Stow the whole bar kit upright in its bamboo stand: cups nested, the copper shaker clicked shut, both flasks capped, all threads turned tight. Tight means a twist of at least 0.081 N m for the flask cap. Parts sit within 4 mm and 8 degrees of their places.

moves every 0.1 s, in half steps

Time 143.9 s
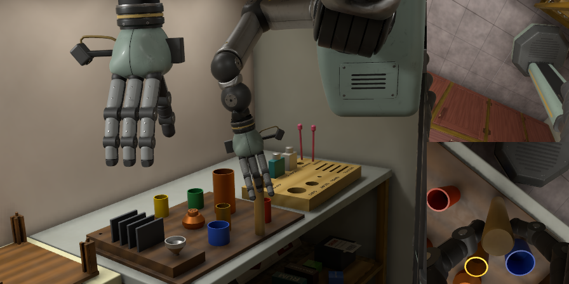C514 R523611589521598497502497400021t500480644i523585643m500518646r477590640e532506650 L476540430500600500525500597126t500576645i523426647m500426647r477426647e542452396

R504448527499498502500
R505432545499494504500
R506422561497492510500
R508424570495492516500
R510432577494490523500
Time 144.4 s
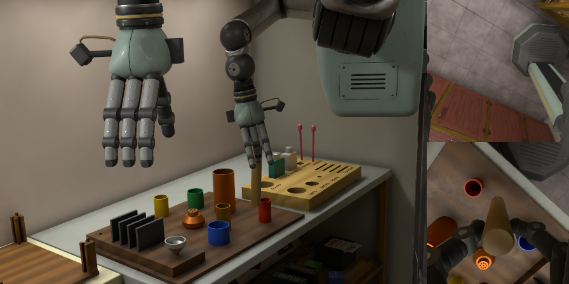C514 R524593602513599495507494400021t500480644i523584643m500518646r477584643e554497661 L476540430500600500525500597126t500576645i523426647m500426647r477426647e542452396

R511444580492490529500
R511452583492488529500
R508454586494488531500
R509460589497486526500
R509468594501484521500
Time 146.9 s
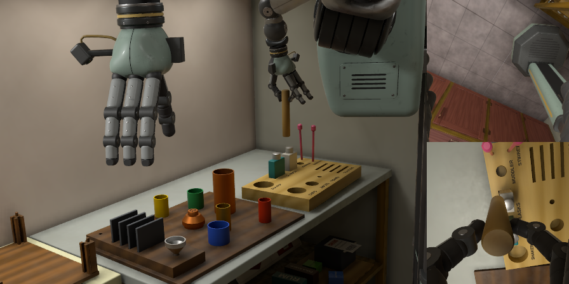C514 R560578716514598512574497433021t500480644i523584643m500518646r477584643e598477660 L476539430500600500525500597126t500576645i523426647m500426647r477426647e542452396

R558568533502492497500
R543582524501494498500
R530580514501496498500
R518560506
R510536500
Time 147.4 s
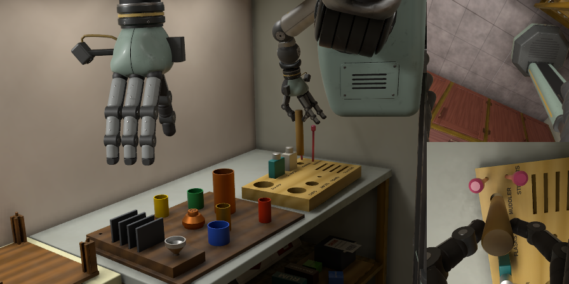C514 R571597723516598513578496437021t500480644i523584643m500518646r477584643e598487663 L476539430500600500525500597126t500576645i523426647m500426647r477426647e541452396

R505514497
hold
hold
R501496498
R501500498
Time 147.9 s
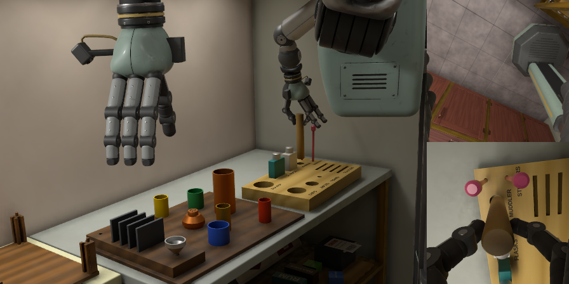C514 R571599723516598514578497437021t500480644i523584643m500518646r477584643e598489663 L476539430500600500525500597126t500576645i523426647m500426647r477426647e541452396

R501504498
R500506497
R500508497
R500508497
R500508497
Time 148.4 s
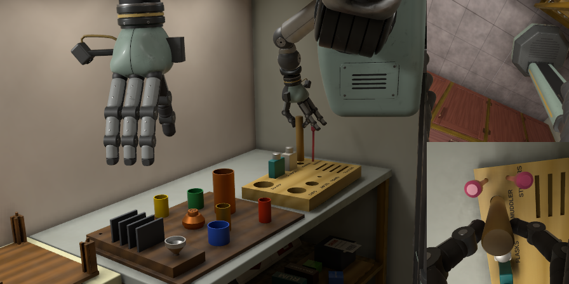C514 R571602723516598514578496437021t500480644i523584643m500518646r477584643e598491663 L476539430500600500525500597126t500576645i523426647m500426647r477426647e541452396

R500508497
R501506498
R501506498
R502508497
R502508497
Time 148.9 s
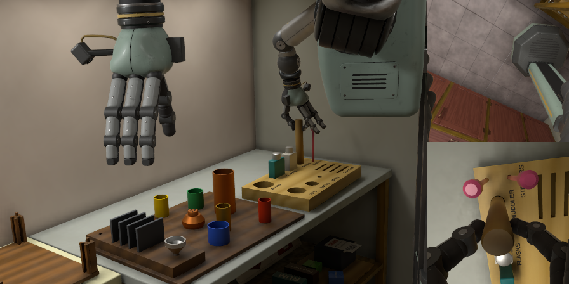C514 R570605723516598514578496437021t500480644i523584643m500518646r477584643e598493664 L476539430500600500525500597126t500576645i523426647m500426647r477426647e541452396

R502508497
R502508497
R501508498
R500508497
R501508496
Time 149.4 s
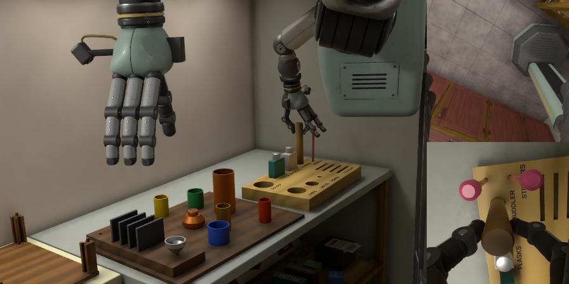C514 R570608723516598514578496437021t500480644i523584643m500518646r477584643e597496664 L476539430500600500525500597126t500576645i523426647m500426647r477426647e541452396

R502508497
R501508498
R501508498
R502508497
R502506497
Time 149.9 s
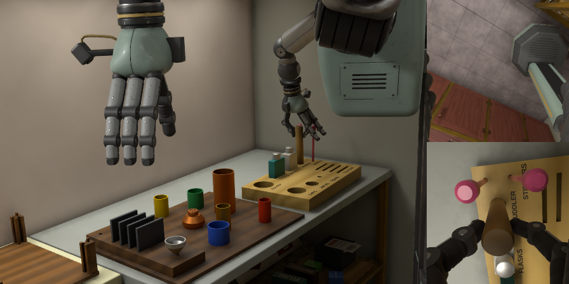C514 R570611723516598514578496437021t500480644i523584643m500518646r477584643e597499664 L476539430500600500525500597126t500576645i523426647m500426647r477426647e541452396

hold
hold
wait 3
R501498496
hold
hold
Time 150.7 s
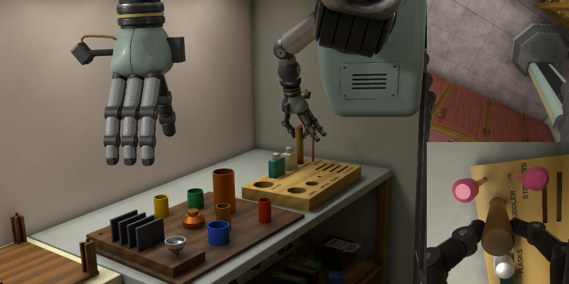C514 R570611723516598514578497437021t500480644i523584643m500518646r477584643e597499664 L476539430500600500525500597126t500576645i523426647m500426647r477426647e541452396

hold
Rt500508498i500503498m500488496r500503498
R502498497500502500500t500501500i500501500m500499500r500501500
Rt500499500m500501500
hold
R501496498t500499500
R501490498t500499500i500499501m500500499r500499501
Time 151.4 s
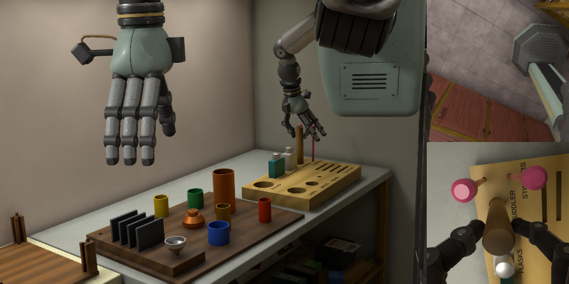C514 R570611723516598514577496436025t500478645i523584643m500521646r477584643e597499664 L476539430500600500525500597126t500576645i523426647m500426647r477426647e541452396

R501476498t500495500i500503498m500504500r500503498
R502458497500498500500
R501428496i500505497r500505497
R494410488i500506496r500506496
R477426461499500502500i500511492r500511492
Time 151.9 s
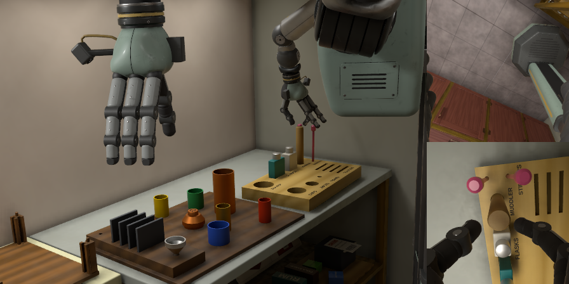C514 R570597722516598514578496437033t500474645i523587642m500524646r477587642e598486663 L476539430500600500525500597126t500576645i523426647m500426647r477426647e541452396

R455458431498500503500i500514490m500501500r500508494
R443484417499500504500r500513490
R439498413498500506500i500510492
R438506410497500508500i500504496r500510492
R438508410495500509500i500504497r500505496
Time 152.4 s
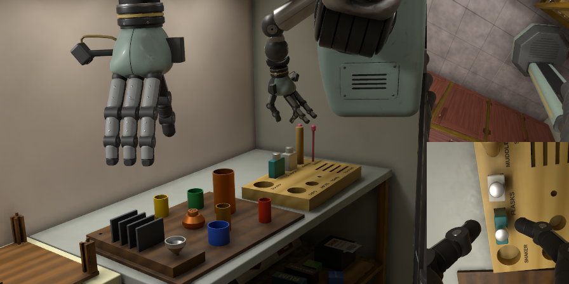C514 R554592700511599513578499437034t500473645i523597634m500525646r477597634e600481661 L476539430500600500525500597126t500576645i523426647m500426647r477426647e541452396

R438508410495502509500r500504497
R440508411495502509500r500504496
R440508411495500509500i500504496r500504496
R437508412495500509500i500504496
R437508412497500508500
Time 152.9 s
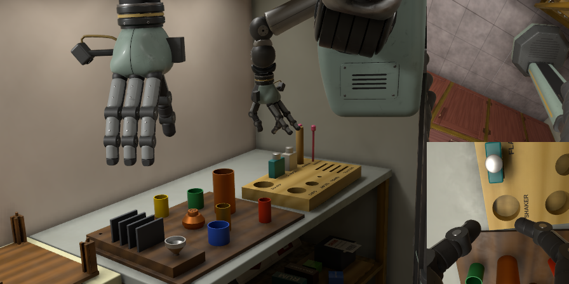C514 R536595676503600509577503436034t500473645i523599633m500525646r477599633e599489663 L476539430500600500525500597126t500576645i523426647m500426647r477426647e541452396

R443508417497500508500
R459506439
R478504467
R487502477499500502500
R489502478e489528501
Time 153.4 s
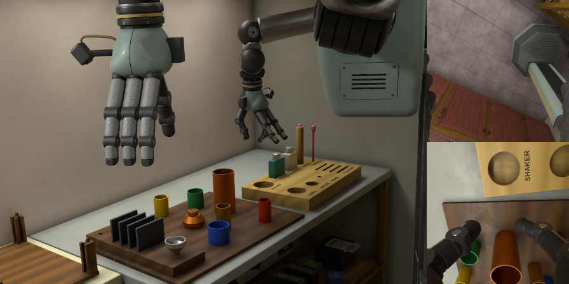C514 R526597661499600507577505436034t500473645i523599633m500525646r477599633e596508665 L476539430500600500525500597126t500576645i523426647m500426647r477426647e542452396

R489502478497500500500e483520502
R485500478e482512503
R486502479e482506503
R485500478499500502500e483506502
R483502474e478508503
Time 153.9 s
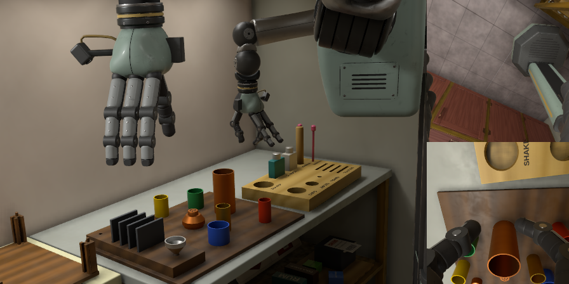C514 R521598656499600505577504436034t500473645i523599633m500525646r477599633e591511665 L476539430500600500525500597126t500576645i523426647m500426647r477426647e541452396

R481504467e469504504
R474502462e462504503
R473502460499500502500e463506501
R471504456e454508500
R459508439497500500500e431508496
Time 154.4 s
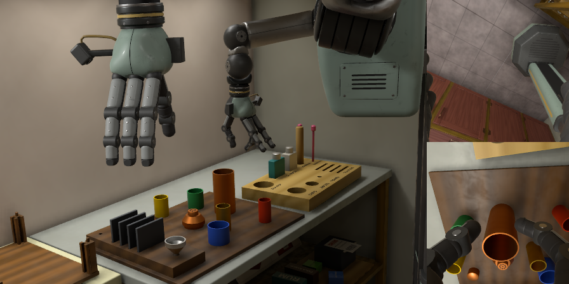C514 R514599645498600504577504436034t500473645i523599633m500525646r477599633e581513666 L476539430500600500525500597126t500576645i523426647m500426647r477426647e542452396

R444512420496502499500e411508493
R437512412e399510486
R436512411497500498500e392504478
R438514410495500496500e388492470
R438514410e389478463
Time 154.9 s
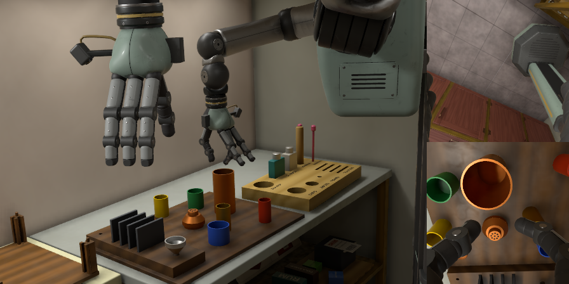C514 R497603622500600501576500435034t500473645i523599633m500525646r477599633e554513661 L476540430500600500525500597126t500576645i523426647m500426647r477426647e542452396

R438514410497500498500e391476454
R438514410495500496500e390470443
R439514413e397470436
R439514416497502498500e407486431
R439516413497502498500
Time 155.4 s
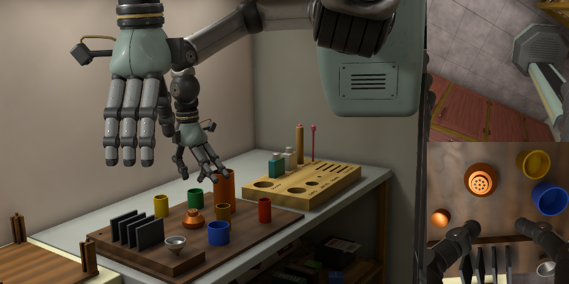C514 R479608598504600499576496435034t500473645i523599633m500525646r477599633e525507645 L476540430500600500525500597126t500576645i523426647m500426647r477426647e542452396

R442516413497500498500e418506420
R440516414497500498500e428500414
R438516415e433504408
R442518416497500500500
R447518422
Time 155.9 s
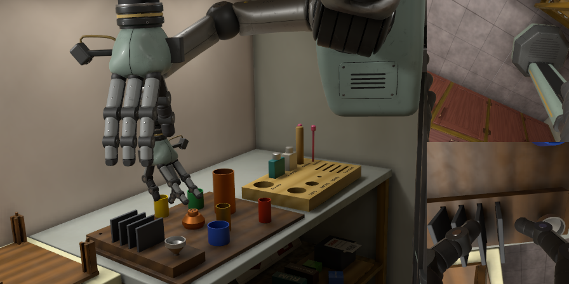C514 R462613573506600497575493434034t500473645i523599633m500525646r477599633e506509621 L476539430500600500525500597126t500576645i523426647m500426647r477426647e542452396

R459520442
R474518462
R489510481499500502500
hold
hold
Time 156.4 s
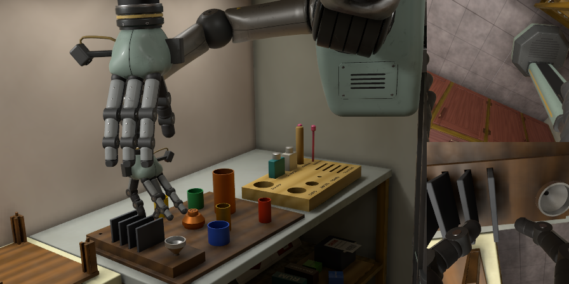C514 R455617563506600496575493435034t500473645i523599633m500525646r477599633e501512610 L476540430500600500525500597126t500576645i523426647m500426647r477426647e542452396

hold
hold
hold
R502500504
hold
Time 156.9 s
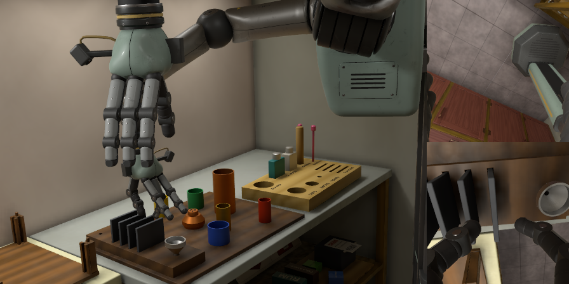C514 R455617564506600496575493435034t500473645i523599633m500525646r477599633e501512610 L476540429500600500525500597126t500576645i523426647m500426647r477426647e542452396

R503498505
hold
hold
hold
R502504501t500503500m500497500
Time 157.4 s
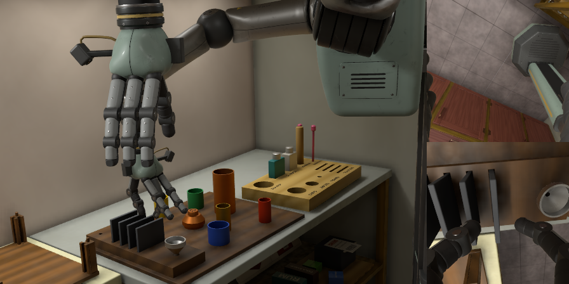C514 R455617564506600496575493435034t500473645i523599633m500525646r477599633e501512610 L476540430500600500525500597126t500576645i523426647m500426647r477426647e542452396

R502508501t500507500m500494500
R503510502500502500500t500507500m500491500
R503508502t500505500m500496500
R504508501t500505500m500496500
R504508501t500502499m500498499
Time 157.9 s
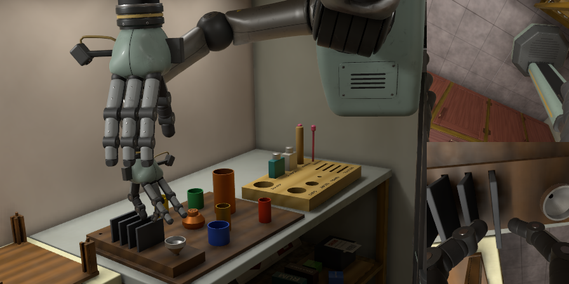C514 R455620564506600496575493434019t500481645i523599633m500517646r477599633e501514610 L476540430500600500525500597126t500576645i523426647m500426647r477426647e542452396

R504510501497500500500t500506498i500502498m500490497r500502498
R502512501t500502500i500504496m500498500r500504496
R502516501t500503499i500504497m500496499r500504497
R502518501t500508498i500501499m500490497r500501499
R503512502t500499501i500504496m500501501r500504496
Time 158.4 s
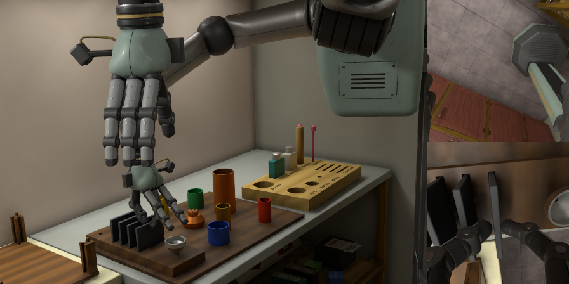C514 R454624564506600495575492434005t500486643i523599632m500509644r477600632e501517609 L476540430500600500525500597126t500576645i523426647m500426647r477426647e542452396

Rt500503499i500501499m500495499r500501499
Rt500496502i500503497m500507503r500503497
Rt500497501
Rt500499502m500504502
Rt500504500
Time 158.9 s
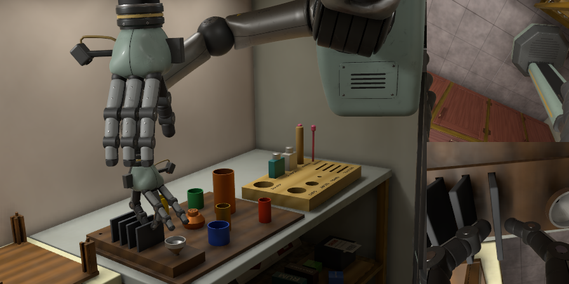C514 R455624564506600495575492434013t500484645i523602629m500514647r477602629e501517609 L476540430500600500525500597126t500576645i523426647m500426647r477426647e542452396

hold
Rt500505500
Rt500505500
hold
Rt500505500
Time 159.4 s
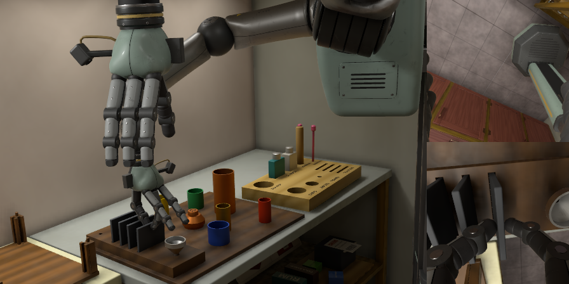C514 R455624564506600495575492434006t500490645i523602629m500514647r477602629e501517609 L476540430500600500525500597126t500576645i523426647m500426647r477426647e542452396

Rt500502499m500495498
Rt500507497i500497503m500486495r500497503
Rt500511494i500495504m500478490r500495505
Rt500513493i500494505m500478489r500494505
Rt500514493i500494505m500479490r500494505
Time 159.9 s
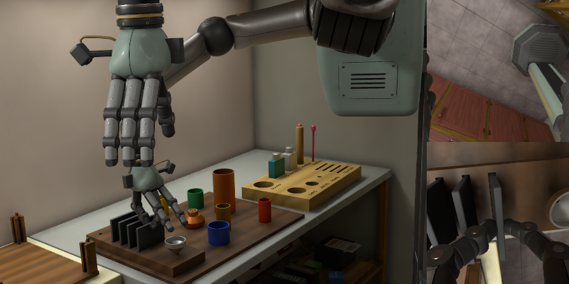C514 R455624564506600495575492434001t500492644i523598633m500511646r477598634e501517609 L476540430500600500525500597126t500576645i523426647m500426647r477426647e542452396

Ri500494505r500494505
Ri500493505r500493505
Ri500493504
R503494500i500493504r500494504
R503476500i500493504r500494504
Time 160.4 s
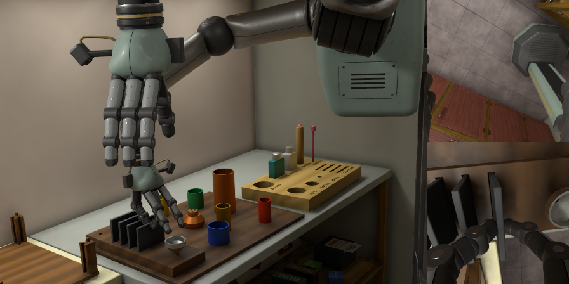C514 R455624564506600495575492434001t500492644i523588640m500511646r477589640e501517609 L476540430500600500525500597126t500576645i523426647m500426647r477426647e542452396

R503454502i500493504r500494503
R507426508502500501500i500493504r500496502
R513410516i500493503r500498501
R532420540r500496502e523444554 Le493502502
R552442567499500502500e539440577
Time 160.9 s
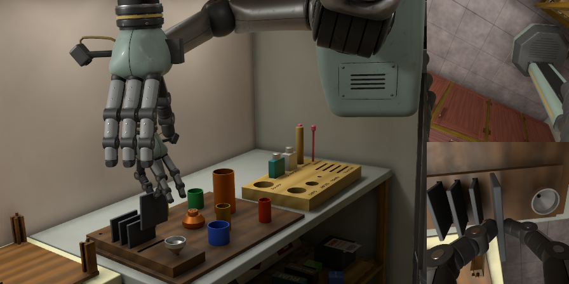C514 R459605570505600496575494434001t500492644i523578645m500511646r477583643e504506618 L476540429500600500525500597126t500576645i523426647m500426647r477426647e542452396

R565454582498500503500e556448593
R568460585496498505500e568464595
R567466583497498508500r500498501e579476593
R566466581497498510500e588484588
R568464582497498510500e599486584
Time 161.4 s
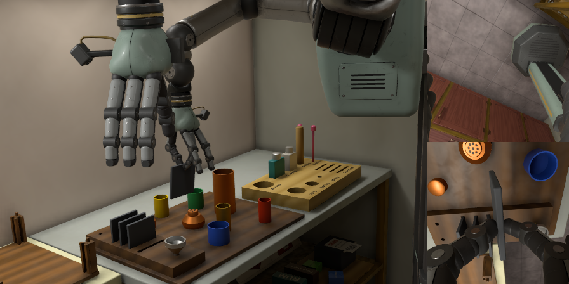C514 R477594593497600492576497435001t500492644i523578645m500511646r477579645e525496644 L476539430500600500525500597126t500576645i523426647m500426647r477426647e542453395

R566464581495500509500e605486573
R569466583495500509500
R571466582496498512500
R572472583497498510500
R571480582497498510500
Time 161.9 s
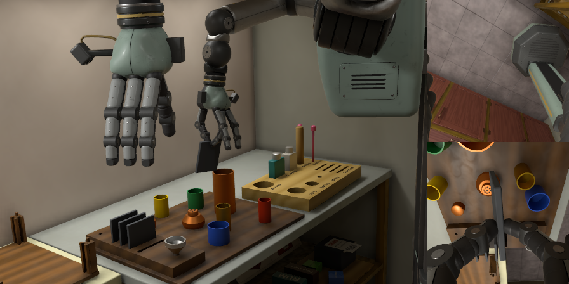C514 R495586615487598488577502436001t500492644i523578645m500511646r477579645e559496662 L476539430500600500525500597126t500576645i523426647m500426647r477426647e542453396

R571488584497498510500
R574494584497498508500
R573498581
R573502581500500503500
R573508581500498503500
